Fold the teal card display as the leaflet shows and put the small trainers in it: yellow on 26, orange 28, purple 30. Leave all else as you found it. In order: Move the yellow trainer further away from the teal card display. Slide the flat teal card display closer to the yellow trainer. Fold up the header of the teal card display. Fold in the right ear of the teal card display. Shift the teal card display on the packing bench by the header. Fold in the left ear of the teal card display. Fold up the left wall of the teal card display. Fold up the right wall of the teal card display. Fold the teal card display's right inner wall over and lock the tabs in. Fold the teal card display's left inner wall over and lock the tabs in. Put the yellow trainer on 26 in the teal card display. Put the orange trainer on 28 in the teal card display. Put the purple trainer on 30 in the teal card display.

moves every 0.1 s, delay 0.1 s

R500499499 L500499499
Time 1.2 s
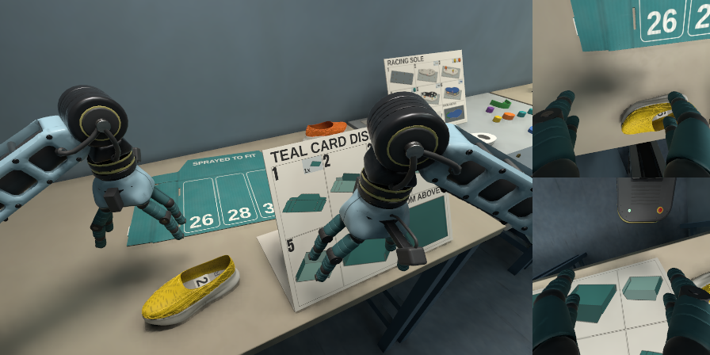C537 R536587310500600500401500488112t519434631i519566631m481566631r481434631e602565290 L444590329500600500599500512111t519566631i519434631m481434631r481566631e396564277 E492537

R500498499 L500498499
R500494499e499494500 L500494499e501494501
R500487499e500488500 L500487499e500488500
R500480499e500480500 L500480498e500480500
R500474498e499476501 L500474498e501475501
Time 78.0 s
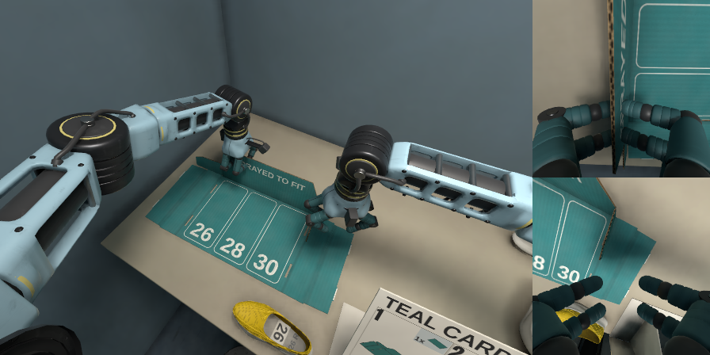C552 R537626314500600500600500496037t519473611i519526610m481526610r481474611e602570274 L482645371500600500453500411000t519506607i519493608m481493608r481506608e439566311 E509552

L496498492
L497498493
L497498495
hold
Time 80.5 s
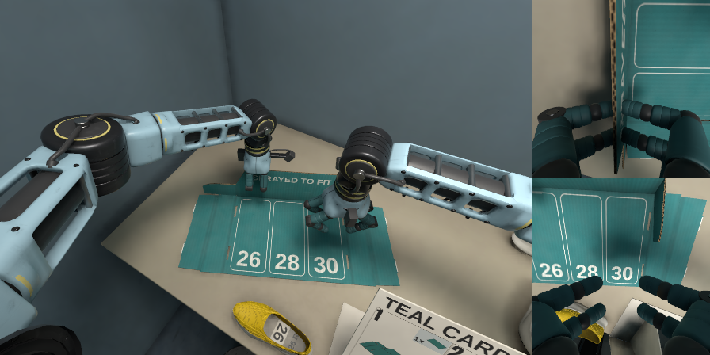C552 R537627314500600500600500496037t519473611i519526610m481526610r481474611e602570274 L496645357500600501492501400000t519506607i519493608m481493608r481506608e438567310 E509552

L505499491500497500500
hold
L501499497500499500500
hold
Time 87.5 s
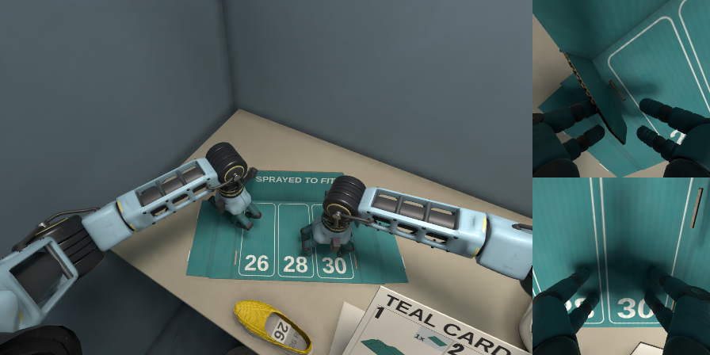C552 R537657315500600500600500496075t518453631i519544631m481539631r481462631e598582273 L482654335500600500581500442036t519526611i519474611m481473611r481526611e421599289 E509552

L534499503500476500500e534508504
L535500508500476500500e535503507
L534502513500476500500e534496512
L531503518500478500500
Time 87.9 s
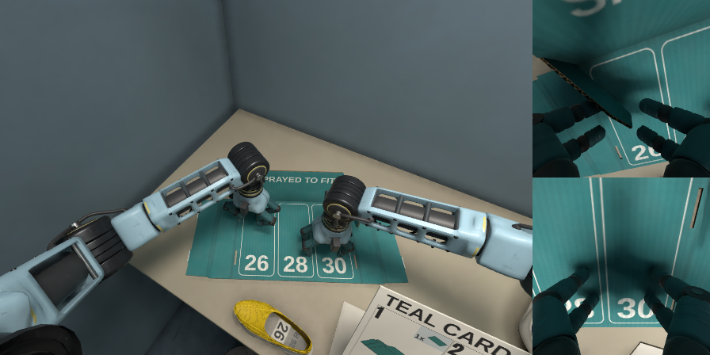C552 R537657315500600500600500496076t518453631i519545631m481539631r481462631e598582273 L493654335500600500595500468036t519526611i519474611m481474610r481526611e431602291 E509552

L527503521501479500500
L520502518501484500500
L510501510
L495499498
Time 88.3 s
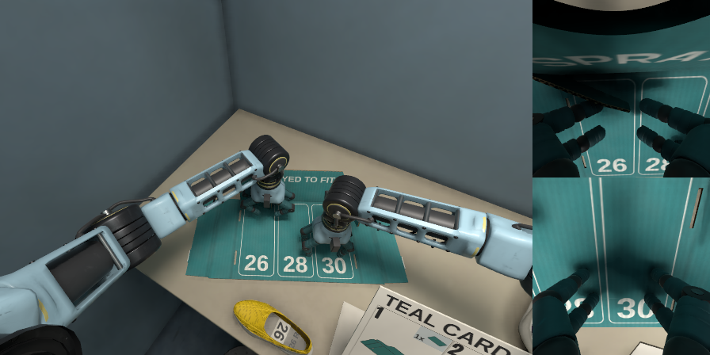C552 R537657315500600499600500496076t518453631i519545631m481539631r481462631e597582273 L502655341500600500600500493036t519526611i519474611m481474610r481526611e443599295 E509552

L478497485
Rr500492500 L464495482
L456492486
L462481493
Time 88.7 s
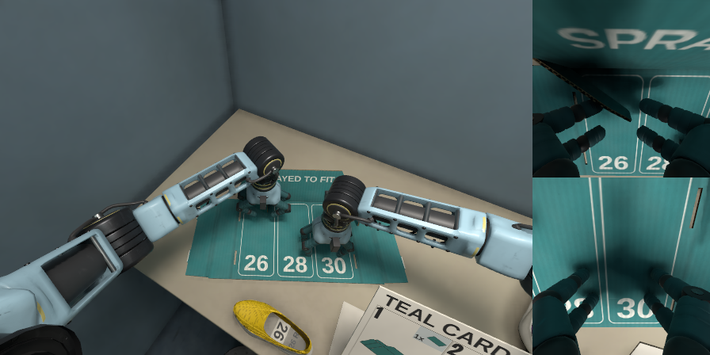C552 R537657315500600500600500496076t518453631i519545631m481539631r481461631e597582273 L497654339500600501600500496036t519526611i519474610m481474610r481526611e436600293 E509552

L477463498e474487506
L483458497499499497500e475485506
L476468494500497492500e464490494
L461489489501494486500
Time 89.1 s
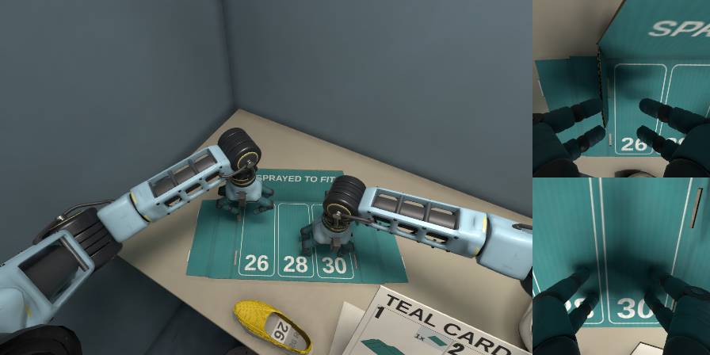C552 R537657315500600500600500496076t518453631i519545631m481539631r481461631e598582273 L487644337501600501600499496036t519526611i519474610m481474610r481526611e425598293 E509552

L447507484501492480500
L439520482501491476500
L437527481501490473500
L444531484501491475500
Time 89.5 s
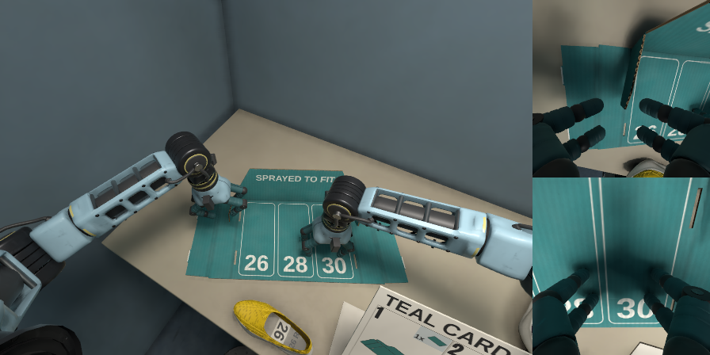C552 R537657315500600500600500496076t518453631i519545631m481539631r481461631e598582273 L472644333522597504597478504036t519526611i519474610m481474610r481526611e403596280 E509552

L454533487501492478500
L469529492501494485500
L483518496
hold
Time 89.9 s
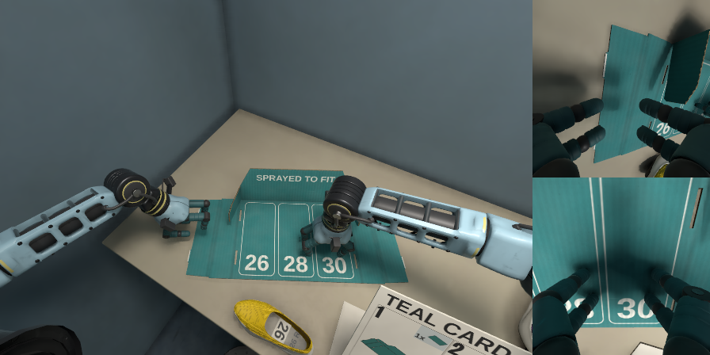C552 R537657315500600500600500496076t518453631i519545631m481539631r481461631e598582273 L455654328547588508587452513036t519526611i519474610m481474610r481526611e387589263 E509552

hold
L501500500500500500500
hold
hold
hold
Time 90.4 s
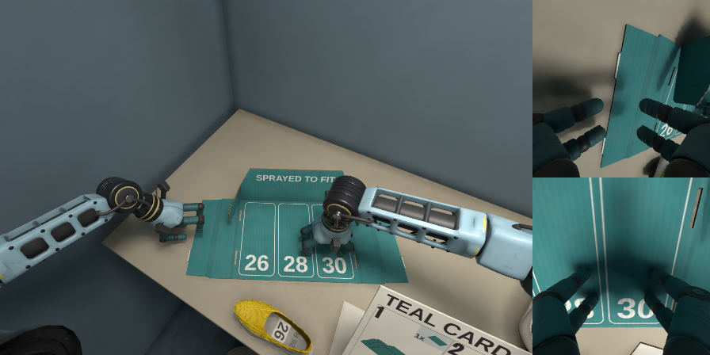C552 R537657315500600500600500496076t518453631i519545631m481539631r481461631e598582273 L453656328549586509585450514036t519526611i519474610m481474610r481526611e386588262 E509552

hold
L502500500
hold
L503500499
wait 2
L501500500
hold
L501501500
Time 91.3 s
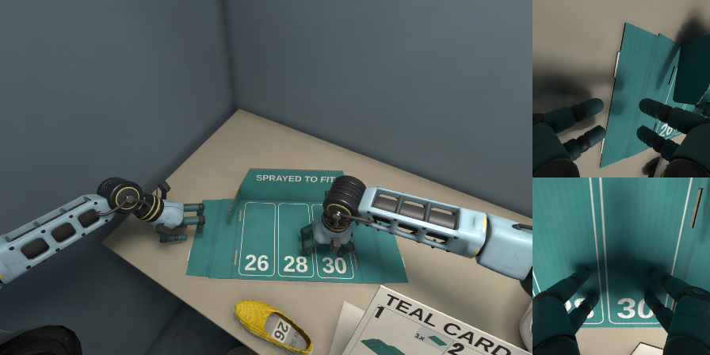C552 R537657315500600500600500496076t518453631i519545631m481539631r481461631e598582273 L454656328549587509585450514036t519526611i519474610m481474610r481526611e386588262 E509552

L503505500
L506510500
L507510500
L507508500
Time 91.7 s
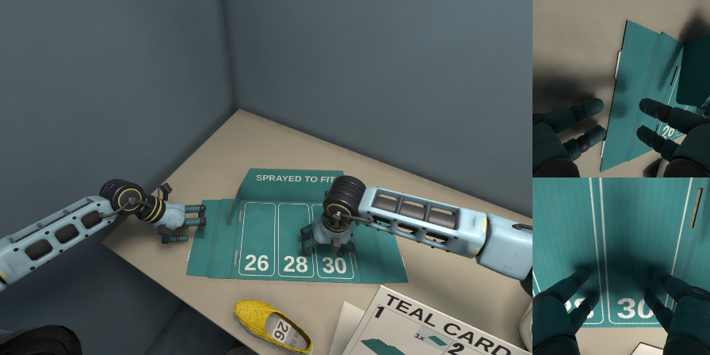C552 R537657315500600500600500496076t518453631i519545631m481539631r481461631e598582273 L455658328549586508585450514036t519526611i519474610m481474610r481526611e387589262 E509552

L507504500
L509502500
L510501500m500499501
L510500500i500499501
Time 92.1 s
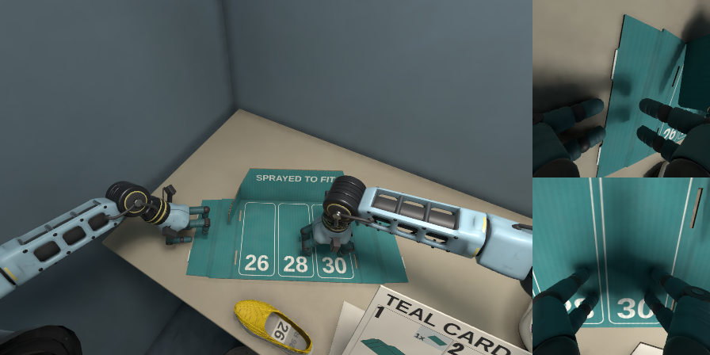C552 R537657315500600500600500496076t518453631i519545631m481539631r481461631e598582273 L457660328549587509585450514035t519526611i519474610m481475610r481526611e389591262 E509552

L507500500
L507500500499500499500
L506499500495499499500
L506498501491499498500
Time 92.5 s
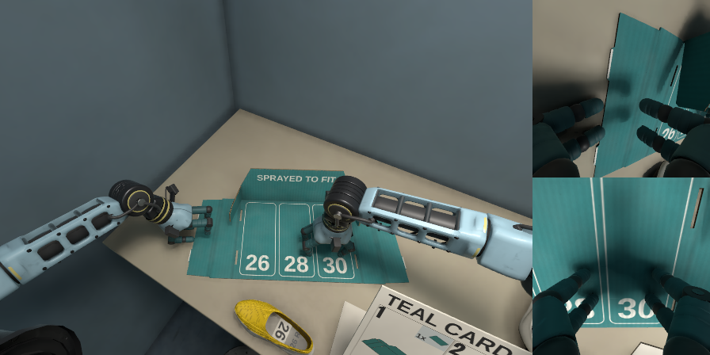C552 R538657315500600500600500496076t518454631i519546631m481540631r481461631e599582273 L458659328549587508586450514036t519526611i519474611m481473611r481526611e390592263 E509552

L506498502485500497500
L506497502481502496500
L507496501479506496500m500502498
L508496500478510497500m500503498
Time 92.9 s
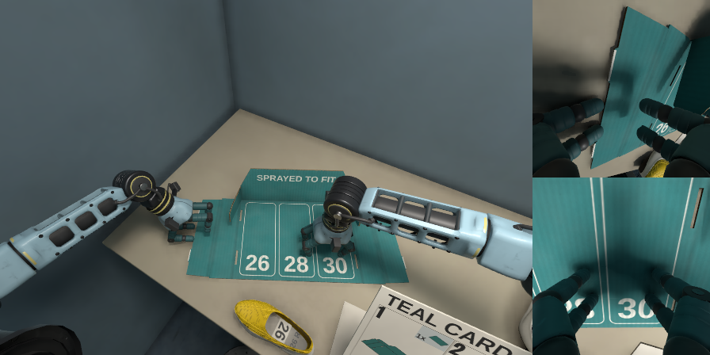C552 R538657315500600500600500496076t518454631i519546631m481540631r481461631e599582273 L458659328551585491585451521036t519526611i519474610m481471613r481526611e393594267 E509552

L509496499481514498500m500503497
L510497498484518499500m500504497
L510498497490520500500m500504497
L510499496495522500500m500503497
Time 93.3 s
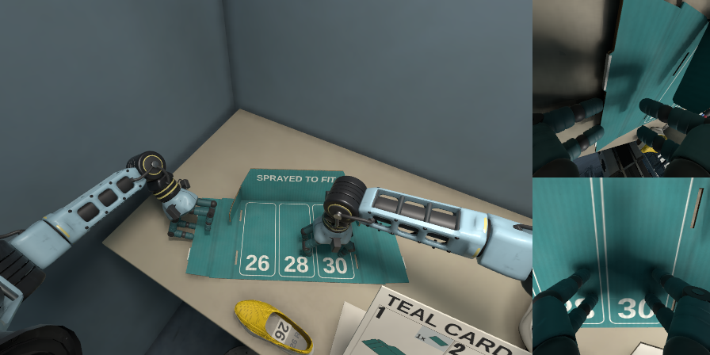C552 R538657315500600500600500496076t518454631i519546631m481540631r481460631e599582273 L460657327549580464587454517036t519526611i519474611m481472612r481526611e402596277 E509552

L510500495498523500500m500503497
L509500495500523500500m500503497
L509500495500522500500m500503497
L508500495501521499500
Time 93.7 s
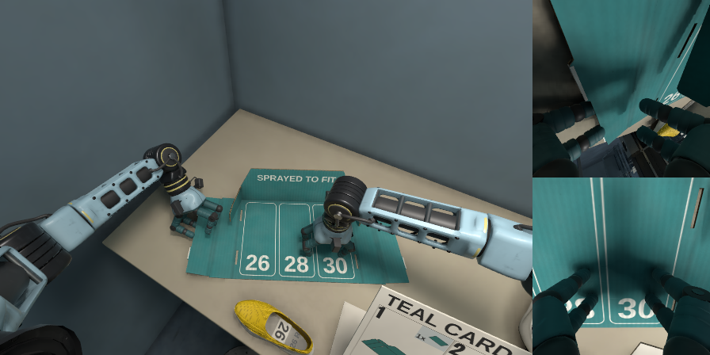C552 R538657315500600500600500496076t518454631i519546631m481540631r481460631e599582273 L461657325536579451589455494036t519526611i519473611m481473611r481526611e409596284 E509552

L504498495504519498500
L501497496508516495500
L499495497513512493500e485500488
L499494497515508491500i500501499m500501500
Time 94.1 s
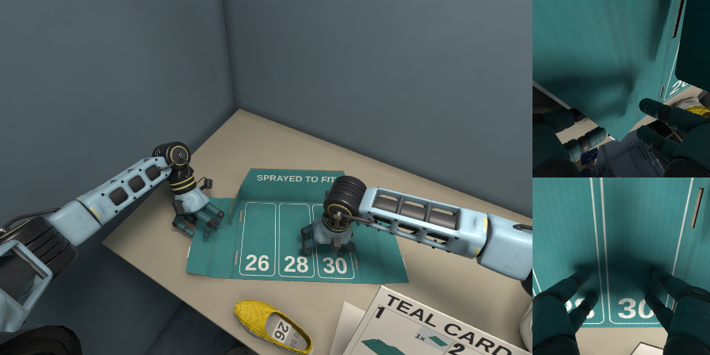C552 R537657315500600500600500496076t518454631i519546631m481540631r481460631e598582273 L460657323528581448584453472037t519526611i519473612m481476609r481526611e410596287 E509552

L502491498517502491500m500500501
L505488498518497492500m500499501
L510484499519490495500m500498502
L515481499519485498500i500502498m500498502
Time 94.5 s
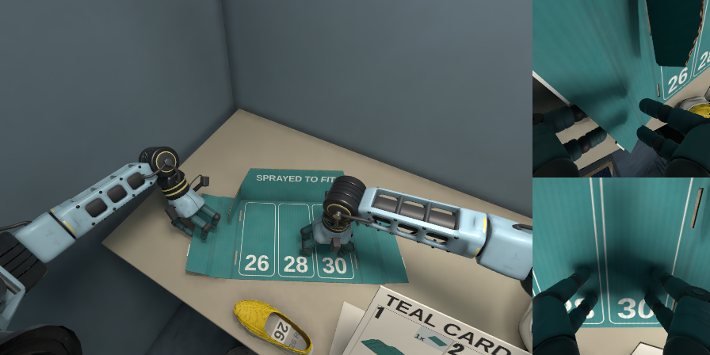C552 R537657315500600500600500496077t518454631i519546631m481540631r481460631e598582273 L461654323535587465579452461037t519526611i519473612m481476609r481526611e402595280 E509552

L521479501514482503500
L527478501509480507500
L532479502505480510500
L535482503504480512500
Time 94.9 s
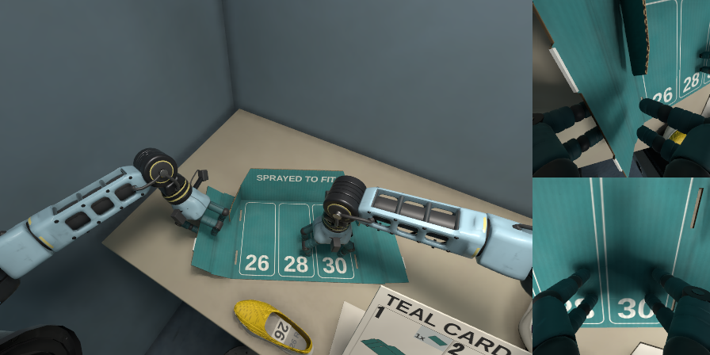C552 R537657315500600500600500496077t518454631i519546631m481540631r481460631e598582273 L468647324536592488588462472036t519526611i519473611m481474611r481526611e396593275 E509552

L537485503503481513500
L537489503502483514500
L537493502501487514500
L535496501501492513500
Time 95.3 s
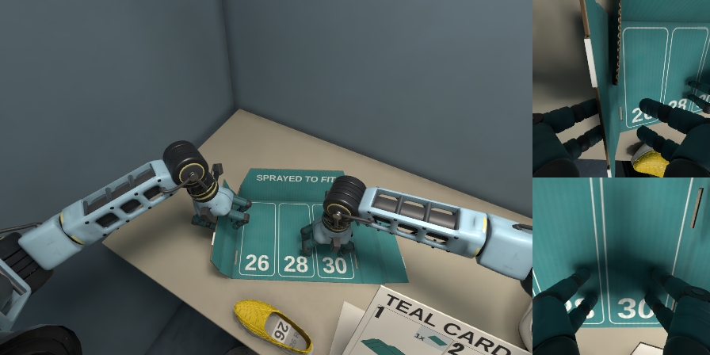C552 R537657315500600500600500496077t518454631i519546631m481540631r481460631e598582273 L479642325523597498597476491036t519526611i519474610m481474611r481526611e404596280 E509552

L533500500501497513500
L526502500501499512500
L501502500e512502505
R502510498 L473500501500500504500
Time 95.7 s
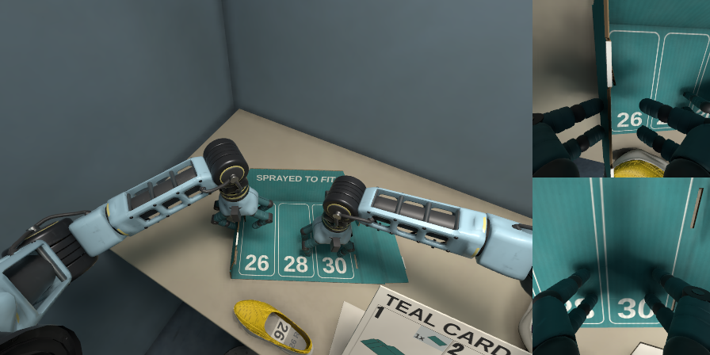C552 R537657315500600500600500496077t518454631i519546631m481540631r481460631e598582273 L489642325509600500600491496035t519526611i519474610m481473611r481526611e417599288 E509552

R502505498 L453498501
R501499498 L447495501i500500501
R501491498 L455484501
R502483498 L466474500i500499501
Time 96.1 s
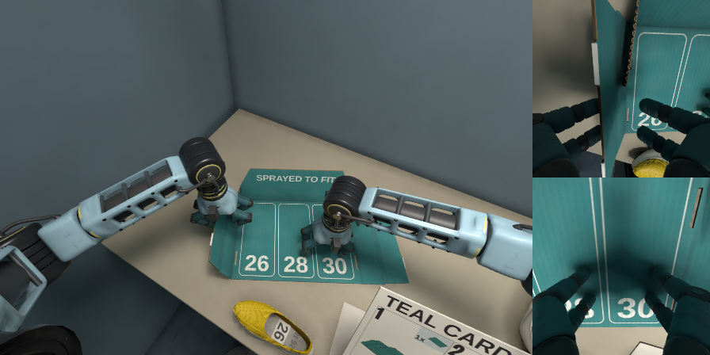C552 R537657314500600499600500496077t518453631i519546631m481542631r481455631e598582272 L474641325508600500600492496036t519526611i519474610m481473611r481526611e408596284 E509552

R501483498t500499500i500502500m500505500r500497500 L481476498
hold
hold
hold
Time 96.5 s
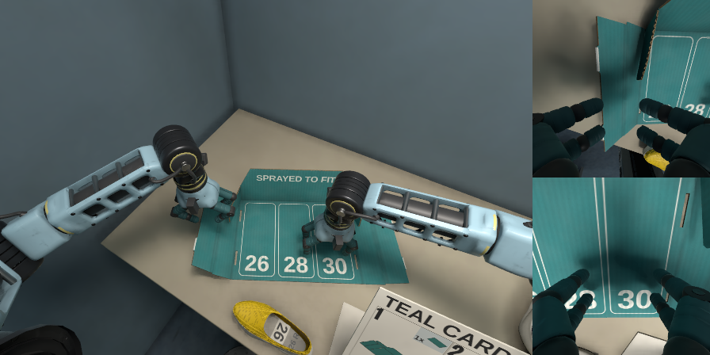C552 R537653314500600500600500496079t518452631i519548631m481548632r481453631e599580272 L467634325507600500600493496036t519526611i519474611m481473611r481526611e401592282 E509552

hold
hold
hold
L499500498
hold
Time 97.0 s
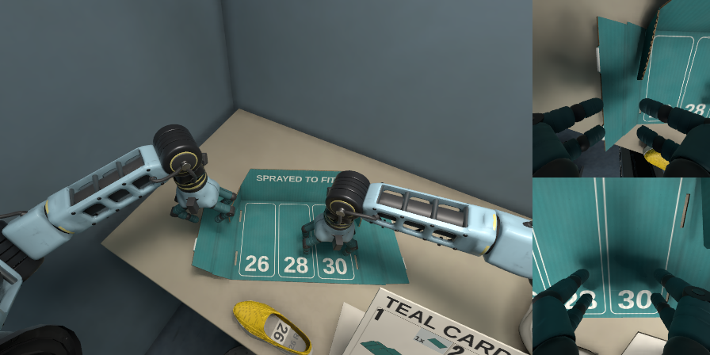C552 R537653314500600500600500496079t518452631i519548631m481548632r481452631e599580272 L467634325507600500600493496036t519526611i519474611m481473611r481526611e401592282 E509552

L499500498
hold
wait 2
Re499495504
Re499482511
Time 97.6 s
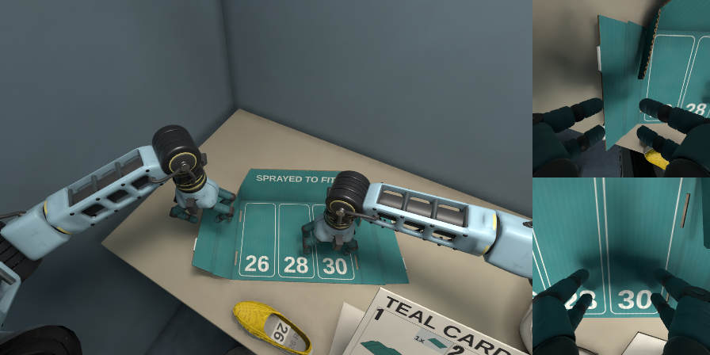C552 R537653314500600500600500496079t518452631i519548631m481548632r481452631e599580272 L466634324507600500600493496036t519526611i519474611m481473611r481526611e400591282 E509552

Re498469517
Re496463519
Re493461519
Re490460518
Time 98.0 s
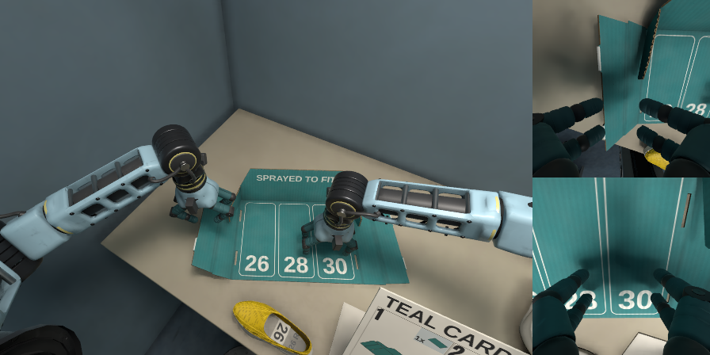C552 R537653314500600500600500496080t518452631i519548631m481548632r481452631e599572276 L466634324507600500600493496036t519526611i519474611m481473611r481526611e400591282 E509552

Re488464516
hold
hold
hold
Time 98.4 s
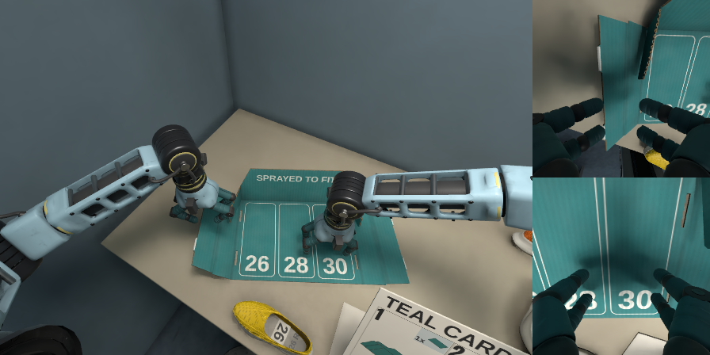C552 R537653314500600500600500495080t518452631i519548631m481548632r481452631e596559282 L466634324507600500600493496036t519526611i519474611m481473611r481526611e400591282 E509552

hold
R510484500501501504500t500505497i500494496m500495497r500506496 L509486497t500507506i500492506m500492506r500508506
R522469502502503508500t500512487i500487486m500489488r500513486 L520474494500500501500t500516516i500480520m500480520r500520520
R543463505502505513500t500515484i500484484m500487486r500516484 L539472490500500502500t500521519i500483519m500483519r500518519e525494529
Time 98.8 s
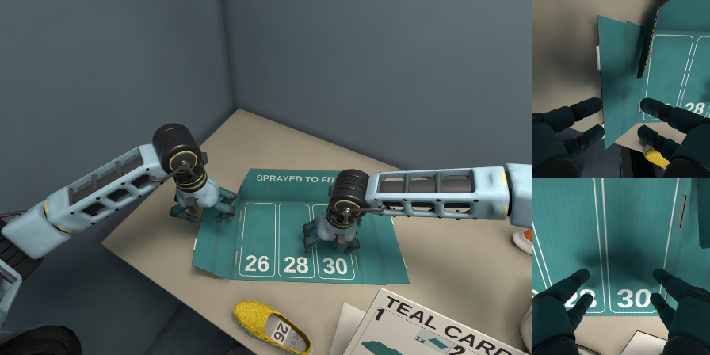C552 R539650314498600501600502495074t518455630i519545630m481546630r481455630e597558281 L468632324507600500600493496043t519530614i519470614m481470614r481529614e401591282 E509552

R560470507503506517500t500515484i500485484m500484483r500515484 L554484485500500503500m500488513e533489537
R575485510503508520500t500510490i500490489m500488487r500510489 L563505483500500503500t500507506i500493505m500493505r500507505e541493535
R582499512503509522500t500505499i500493498m500491497r500507498 L563524483500500503500
R580513512502509522500t500502498i500497497m500497497r500502497 L554541485500500502500
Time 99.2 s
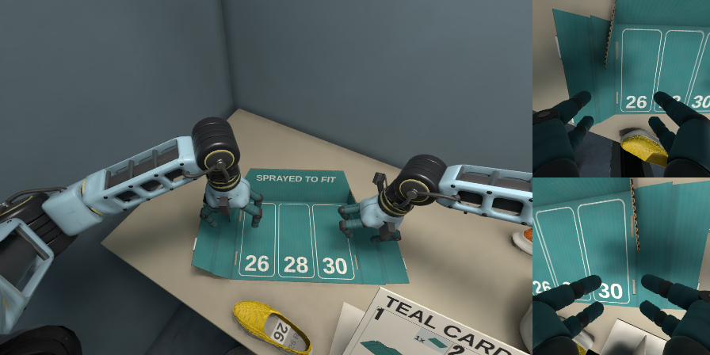C552 R558641317478597505597523488040t519472612i519528613m481529613r481472613e614554264 L485628320503600500600497496078t519548631i519454631m481454631r481546630e411589293 E509552

R573525510502508520500t500505497i500493497m500493497r500507497 L541551488500500502500i500499500m500499500
R556536507502507517500t500512492i500483490m500483489r500517490 L524555492
R538541505502506513500t500501499i500497498m500497498r500503498 L512553495501501501500
R520531502502504508500t500496500i500505500m500504499r500496500 L504544497
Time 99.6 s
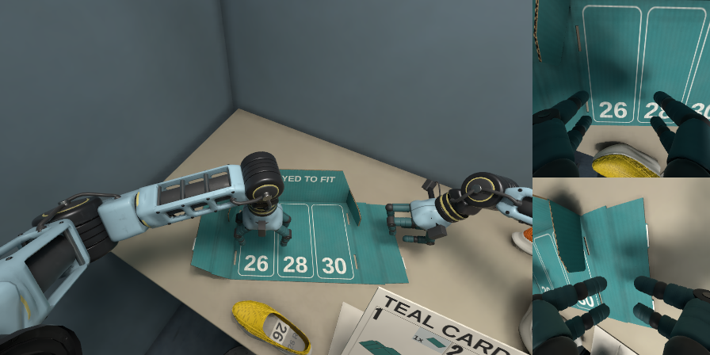C552 R581650321456589510587546480021t519480608i519518608m481518608r481482608e620560251 L499645316500600499600500496079t519548631i519452631m481452631r481548631e424594295 E509552

Rt500493503i500510503m500510503r500490503 L501535499
R501504499i500507502r500493502 L499524499
L498517498
L498512499
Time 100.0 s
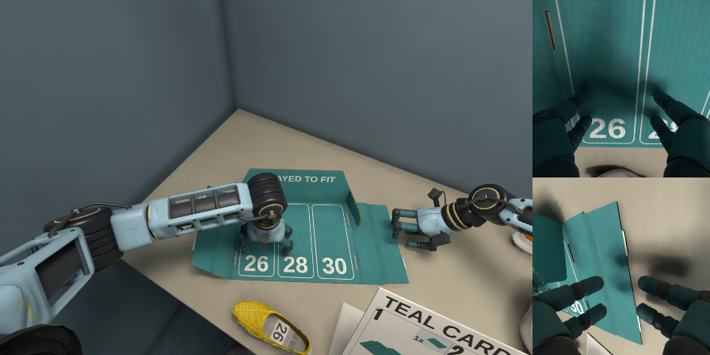C552 R585656321451586513584550478035t519474611i519525610m481526610r481475610e620565251 L500657316500600500600500495079t519548631i519452631m481452631r481548631e427598293 E509552

L498511499
L498512500
hold
Lt500501500
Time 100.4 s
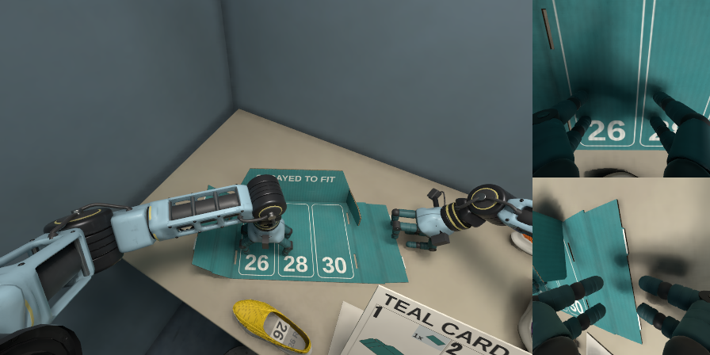C552 R585656322452587513584550478036t519474611i519526610m481526610r481474610e620566252 L500657317500600501600500495079t519547631i519451631m481451630r481548631e427598294 E509552

Lm500501501
hold
Li500501501r500501501
Lt500502500m500502501
R499499502
R498499503
Li500501501m500502501r500501501
hold
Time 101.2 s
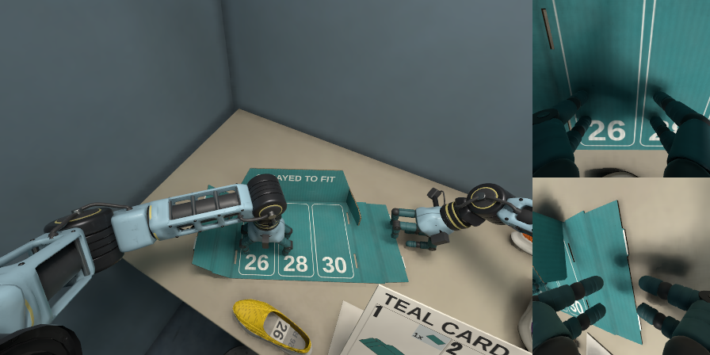C552 R585656322452587513584550478036t519474611i519526610m481526610r481474610e620566253 L500657317500600500600500495079t518548631i519452631m481451631r481548631e427598294 E509552

R499500501
Li500501501
hold
R499503501 Lm500502502r500502501
R498509501 Li500502501
R497512501
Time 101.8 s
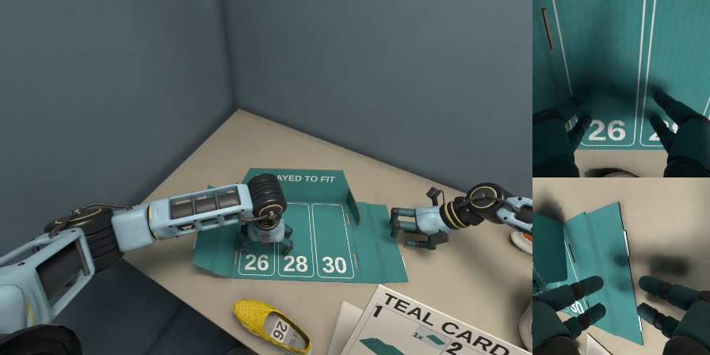C552 R585656322452587513584550478036t519474611i519526610m481526610r481474610e619566253 L500657317500600500600500495080t518548631i519452631m481451631r481548631e427598294 E509552

R496511501
R495506501 L498512499m500502501
R492503500
R490501500
